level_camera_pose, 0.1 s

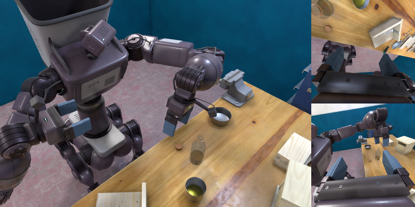R -223 476 468, 80 8 60, 60 -6 -79, 94. L 70 590 533, -20 96 -22, -53 -29 -80, 94. Camera 895, 0 68 74, 100 0 0
R444619367580508560560494421094 L517648383480596478447471420094

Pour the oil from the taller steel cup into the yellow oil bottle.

L521662375500598482457483412094
